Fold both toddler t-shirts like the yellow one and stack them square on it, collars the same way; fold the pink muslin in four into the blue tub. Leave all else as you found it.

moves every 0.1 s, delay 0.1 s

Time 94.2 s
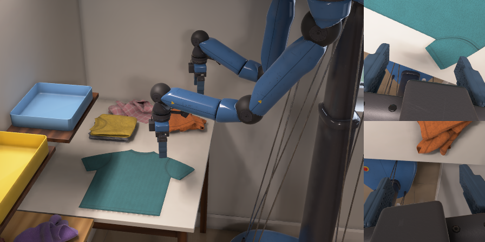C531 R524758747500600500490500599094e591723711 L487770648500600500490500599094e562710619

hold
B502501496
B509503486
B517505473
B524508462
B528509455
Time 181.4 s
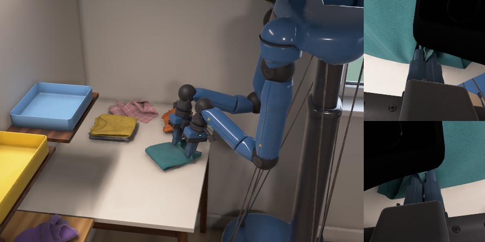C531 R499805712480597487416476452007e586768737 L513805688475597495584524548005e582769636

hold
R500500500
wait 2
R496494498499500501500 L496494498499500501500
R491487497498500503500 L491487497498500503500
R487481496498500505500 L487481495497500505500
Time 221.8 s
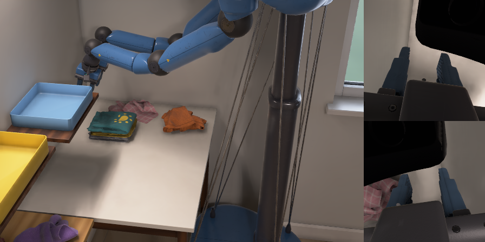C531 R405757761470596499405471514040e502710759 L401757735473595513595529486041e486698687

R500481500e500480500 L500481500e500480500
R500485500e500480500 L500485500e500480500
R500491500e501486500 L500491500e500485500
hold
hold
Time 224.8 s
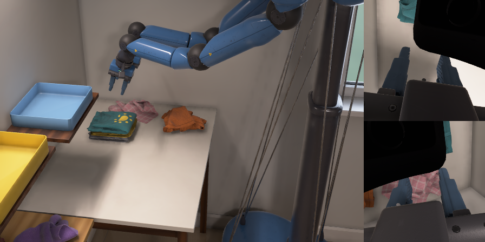C531 R442748749470596500405471514040e539699747 L438748723473595513595529486041e523688675

R522503506497513499500 L520506500502500498500
R527504507497516499509 L523508500502500497506
R528506508497518499500 L525510500503501497500
R526506508496518499504 L524510501503501497503
R527506508496518498500 L524510500503500497500
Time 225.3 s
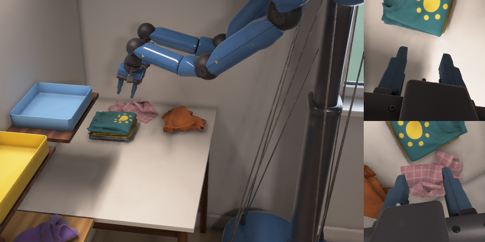C531 R454750753472596502412473540049e549707747 L448752723477596517596526486047e530697672

R527506508496518498503 L524510500503500497500
R527506508496518498500 L524510500503500497500
R528506508496517498504 L524510501504500497505
R528506507497517499500 L525510500503501497500
R528506507497518499504 L525510500503501497503
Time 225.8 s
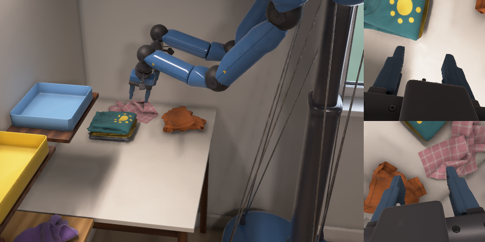C531 R469754757476597503431480569060e561714748 L462758723482596523597521488055e540706667

R527506508496518498500 L524510500503500497500
R527506508496518498503 L524510500503500497503
R527506508496518498500 L524509500503500497500
R528506507496517498504 L524510500503500497500
R527506507497517499500 L524510501503501497500
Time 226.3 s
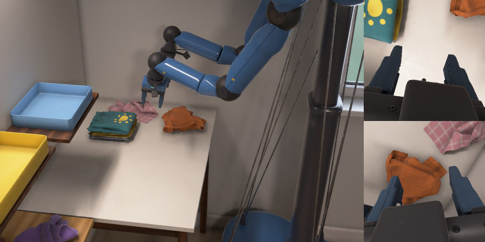C531 R484757762480598504459488590067e573719749 L475763723488595528598516488061e549713662

R527506507497518499503 L524510500503501497505
R528506508496518498500 L524509500503500497500
R528506508496517498504 L525510500503500497503
R527506507496517499500 L525510501504501497500
R526506507496517499500 L523509500503500497500
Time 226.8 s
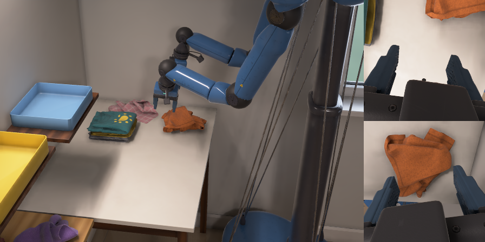C531 R500761766484599503491495600078e585723748 L489769724493594534599512488069e558718657

R522505506497514498500 L519508500502500497500
R516503504498511499500 L514506500502500498500
R508501502499506499500 L508503500
R503500501500502499503
R500500500
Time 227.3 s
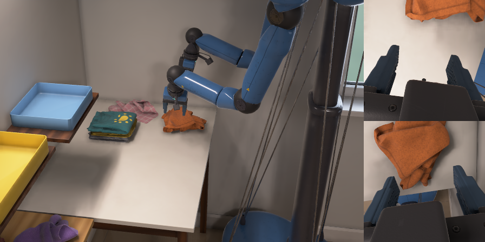C531 R510763769486599502515500599078e593724747 L498773724497592538599508489069e564720654

hold
hold
R500500500
hold
hold
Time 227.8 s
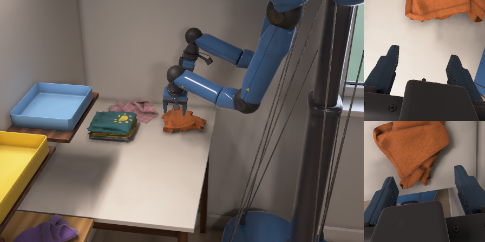C531 R510763769486599502515500599081e593724747 L498773724497592538599508489069e564720654

R497502497500496500500 L499499496501500500500
R493504494501491500495 L499497491502500501500
R490506491501487499500 L498496486502500501500
R489507489501485499492 L498495483502499501500
R488508488502484499500 L498494482503499501500
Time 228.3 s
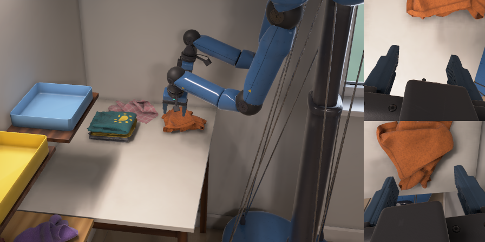C531 R507765766487599501503499600076e591723747 L498772720496592540599509489069e566721651

R488509488502483499500 L497494482503499501500
R488509489501483499500 L497494481502499502500
R489509490501484499495 L498494481502499502500
R490510490502484499500 L498494481503499501500
R490510490502484499497 L497494481503499501500
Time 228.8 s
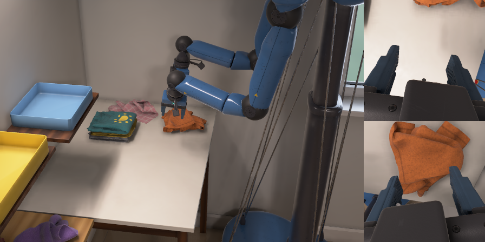C531 R500770760489599500471496596068e585723747 L496768710492589544599513491069e571723646

R490510491501484499500 L497494480503499502500
R491510491501484498500 L497494480502499502500
R492510491501483499500 L497493480502499501500
R492511492501484499495 L497493480503500501500
R493511493502484499500 L497494479503499502500
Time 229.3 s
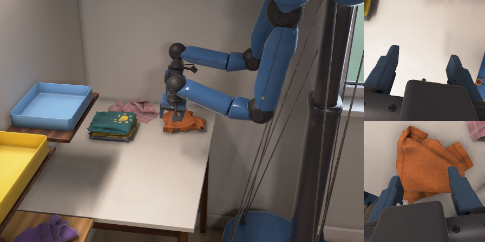C531 R495777754492600500440495580060e579721747 L494764697489586549599516494069e576724641

R493511493502484499500 L497493479503499502500
R494511493501485499500 L497493479503499501500
R494511493500486499496 L497493479503498502500
R495512493500486498500 L497493478504498502500
R495513494500486498500 L497492477504498502500
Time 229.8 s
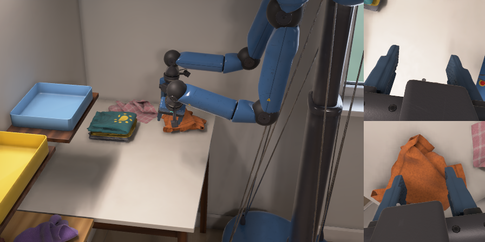C531 R491783750495600500419496559056e573720746 L493761686485582555598520498069e580724639

R495513495500486499500 L496492477504498502500
R495513495500486499497 L496492477504498502500
R495513494500487499500 L496492477504498502500
R496513495500487499500 L497493477504498502500
R497514495500486498500 L497492476505499502500
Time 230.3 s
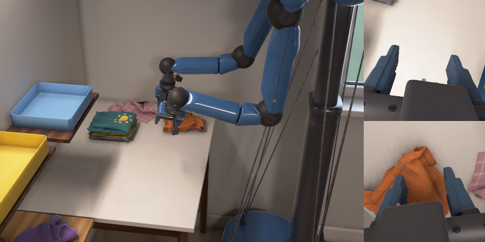C531 R488791747498600499406498535053e568718745 L491756672479577561597524503069e582724638

R497514496501486499497 L496492476504499502500
R498512497501489499500 L496493480503498501500
R499508498500492499500 L498495486503499501500
R500504499 L499497492
R500501500500499500500
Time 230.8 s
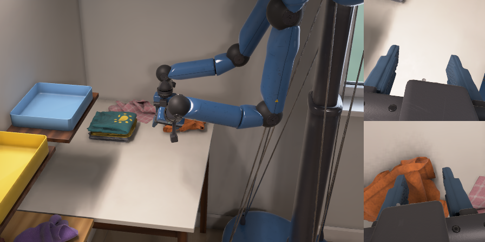C531 R487797746500600500401500515050e564716745 L489753662476572565596526507069e581724637

hold
hold
R498500503500500500497
R495500505
R492501507
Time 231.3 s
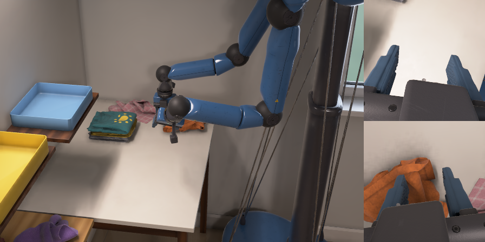C531 R486798746500600500401500514050e562715745 L489753662476572565596526507069e581724637

R491502509
R492503508500501500490
R495504506500501501489
R497506504
R498509502
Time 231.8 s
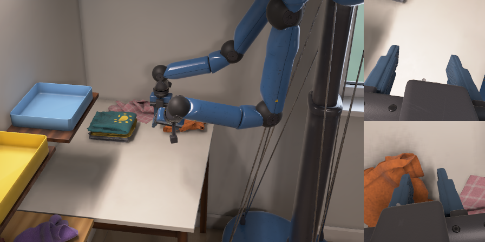C531 R482800750500600500401500515036e557713747 L489753662476572565596526507069e581724637

R499511501
R500513501
R499511501
R500509500
R502505499
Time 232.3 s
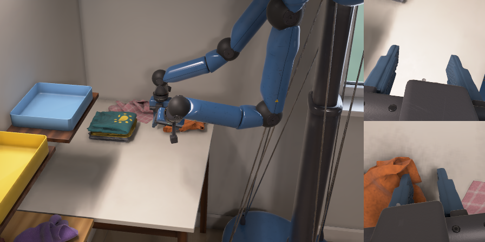C531 R482806751500600500401500515036e553710747 L489753662476572565596526507069e581724637

R504503499
R507502499
R509501499
R509501499
R506501499
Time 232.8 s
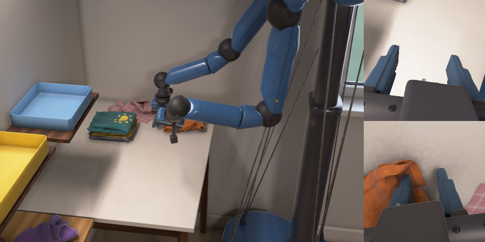C531 R485807750499600500401500515036e556712747 L489753662476572565596526507069e581724637

R503501499
hold
hold
hold
R501500500
R501501500
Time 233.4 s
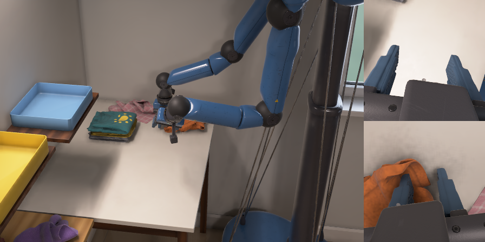C531 R486808750499600500401500515036e558713747 L489753662476572565596526507069e581724637

R500502500
hold
R500501500
hold
R500502500
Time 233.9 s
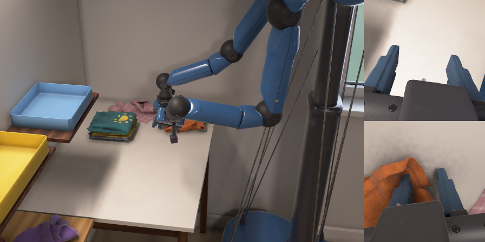C531 R486809750500600500401500515036e557713747 L489753662476572565596526507069e581724637

R500502500
R501502500
R501502500
R500502500
hold
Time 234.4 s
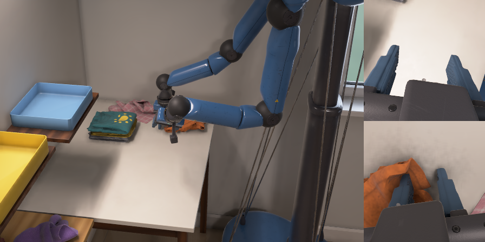C531 R486810750499600500401499515036e556712747 L489753662476572565596526507069e581724637

hold
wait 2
R500502500
R500502500500500500500
R501502500500500500493
hold
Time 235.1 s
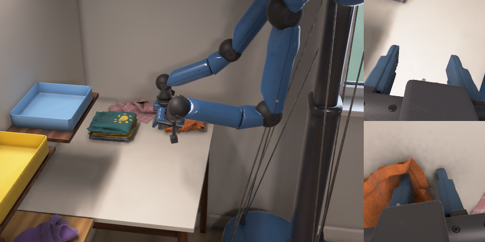C531 R486810750500600500401500515036e556712747 L489753662476572565596526507069e581724637

hold
hold
R500502500500500500492
hold
R499502500500500501490
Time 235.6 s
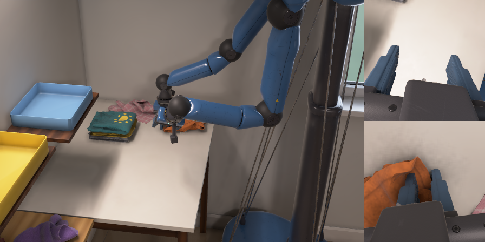C531 R486810750501600500401501515022e556712747 L489752662476572565596526507069e581724637

R499502500500500501490
hold
hold
R500502501500500500495
hold
hold
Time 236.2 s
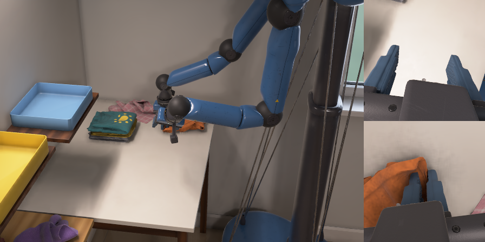C531 R486810750500600500401500515006e556712747 L489752661476572565596526507069e581724637

R500502500499500501503
R500502500499500501495
R500502500500500500500
hold
hold
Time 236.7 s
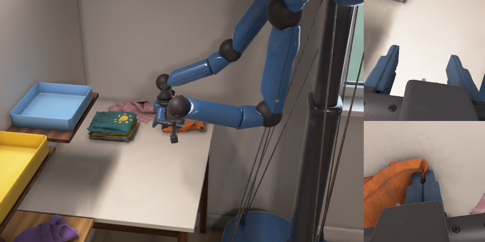C531 R486810750500600500401500515006e556712747 L489752662476572565596526507069e581724637

hold
hold
hold
hold
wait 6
R501495500
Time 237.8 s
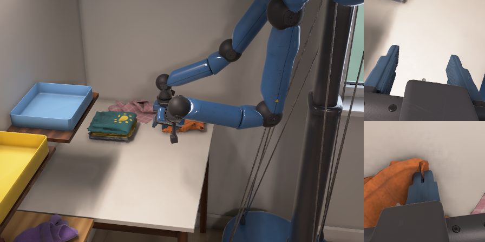C531 R486810750500600500401500515002e556712747 L489752662476572565596526507069e581724637

R502489500500500501500
R502483500
R502478499500500502500
R503475499
R504474499501500501500
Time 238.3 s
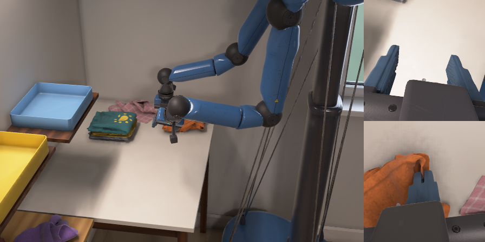C531 R487801750497600500401498515002e563716746 L489753662476572565596526507069e581724637

R503472499501500502500
R502471499500500502500
R503470499500500504500
R503468499501500507500
R504464497502500509500
